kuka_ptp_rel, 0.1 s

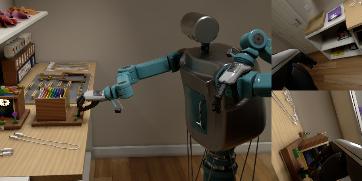R joints 88 18 -83 94 1 -102 62, 668 -133 61, 41 -53 -74, 87 0 49, 0, tips 15 39 124, 24 53 125, 7 53 125. L joints 92 123 -32 130 104 -91 39, 297 469 246, 0 0 -100, -91 -42 0, 96, tips 15 12 123, 21 -106 124, 4 -106 125. Torso joints 178. Base. Camera 928 1443 638, -30 -91 -30, -95 31 1

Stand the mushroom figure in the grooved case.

R: PTP_REL {A1 0.61, A2 -1.44, A3 1.92, A4 -3.22, A5 3.33, A6 -0.16, A7 -2.26}
